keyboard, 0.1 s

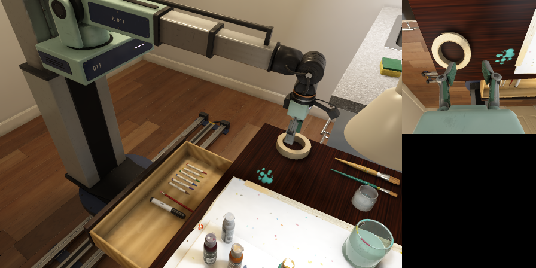R 289 581 689, 0 100 0, -55 0 -83, 56. Camera 799, 0 64 76, 100 0 0

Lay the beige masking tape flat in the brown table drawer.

> f3
